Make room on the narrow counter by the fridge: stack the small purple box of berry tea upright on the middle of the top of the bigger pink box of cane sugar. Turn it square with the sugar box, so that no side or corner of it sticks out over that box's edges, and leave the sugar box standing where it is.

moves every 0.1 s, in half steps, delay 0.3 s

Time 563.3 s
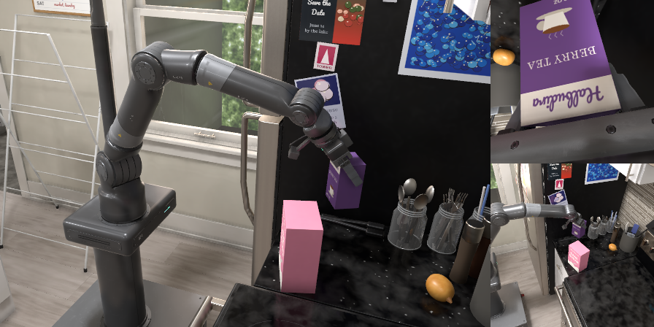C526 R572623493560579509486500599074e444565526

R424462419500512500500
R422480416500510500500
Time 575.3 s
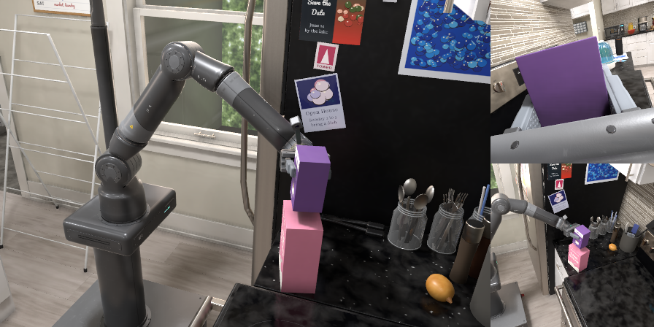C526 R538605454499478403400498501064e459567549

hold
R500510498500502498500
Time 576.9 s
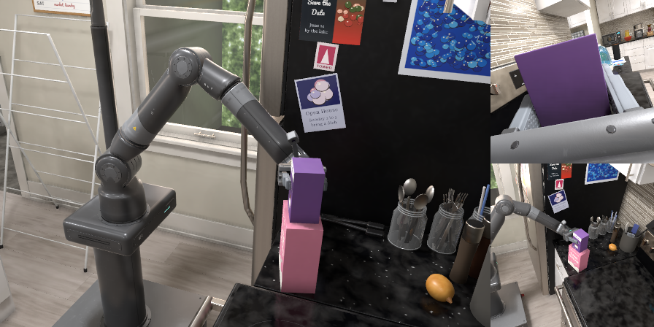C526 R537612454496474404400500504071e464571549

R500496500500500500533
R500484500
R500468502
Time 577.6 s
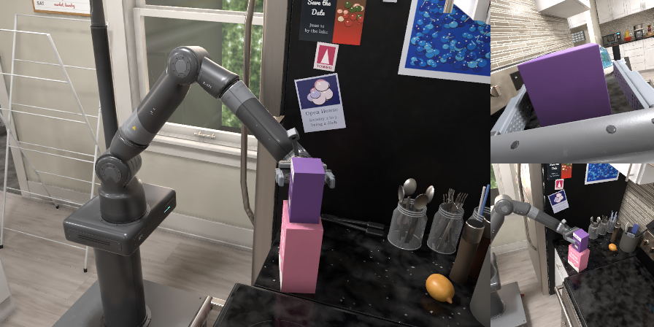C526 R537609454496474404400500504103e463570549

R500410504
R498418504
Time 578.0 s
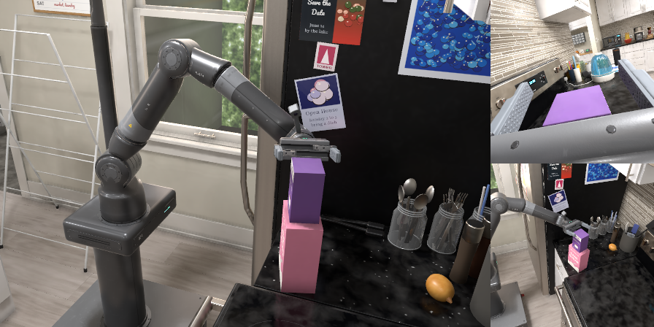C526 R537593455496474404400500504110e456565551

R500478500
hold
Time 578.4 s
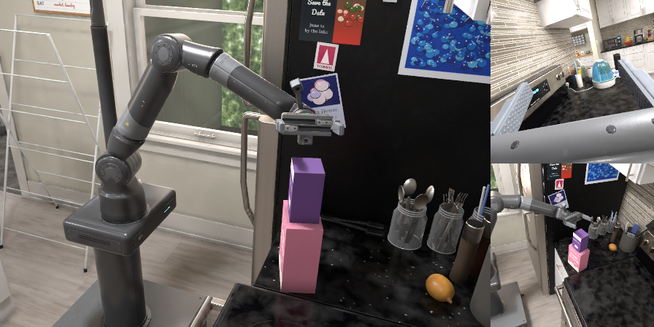C526 R537579456496474403400500504110e452563552

hold
hold
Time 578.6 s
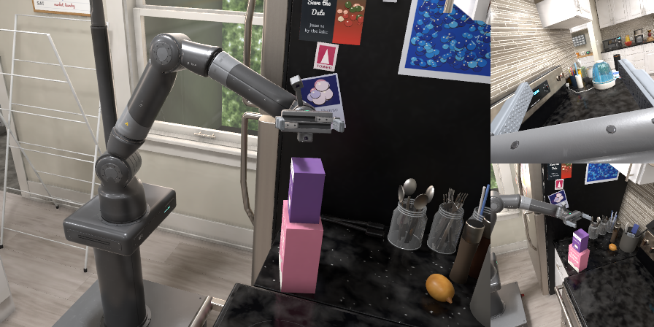C526 R536578456497474404400500504110e451562552

hold
hold
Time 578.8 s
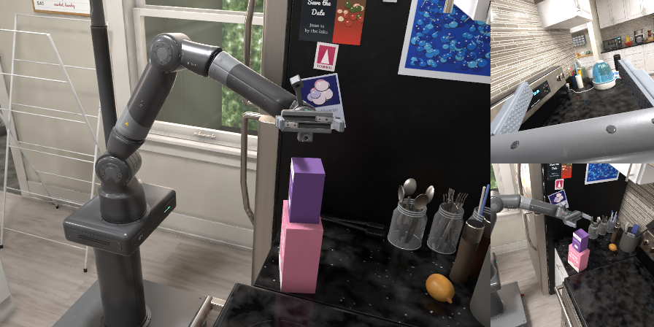C526 R536578456497474404400500503110e451562552

hold
hold
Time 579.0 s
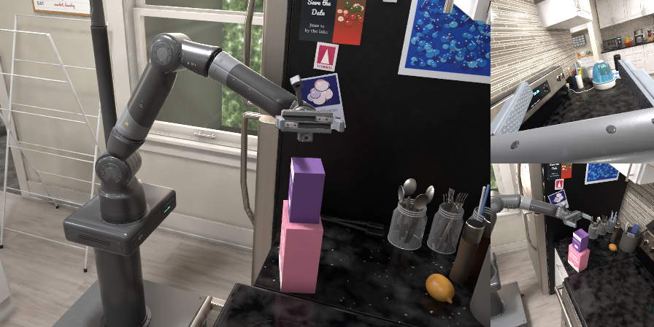C526 R536578456497474404400500503110e451562552

hold
hold
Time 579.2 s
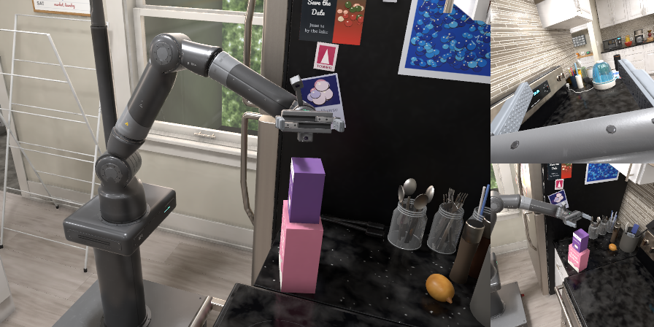C526 R536578456497474404400500503110e451562552

done
